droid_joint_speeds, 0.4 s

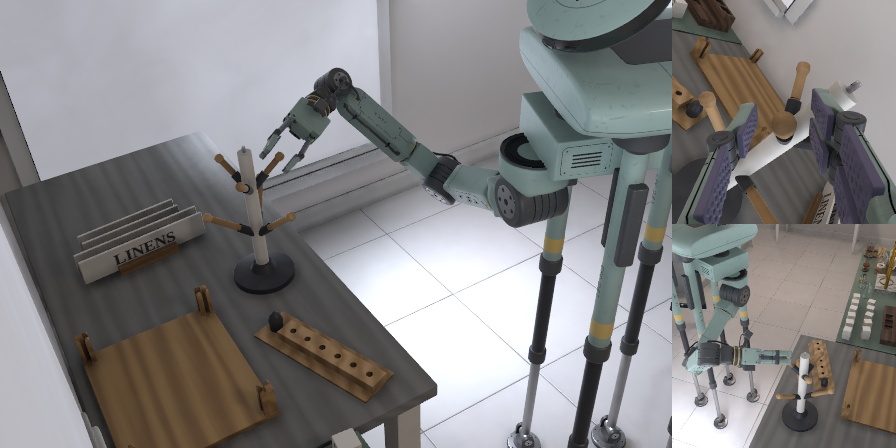R joints 77 61 -39 97 -64 83 -80, 712 -195 294, 57 79 -23, 69 -32 65, 44. Torso joints 606. Base. Camera 683 1168 1101, -5 -81 -59, -99 11 -7

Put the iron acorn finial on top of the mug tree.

[0.04, 0.02, 0.04, -0.01, 0.05, 0.05, 0.01, 0.63, 0.000, 0.000, 0.000, 0.000]
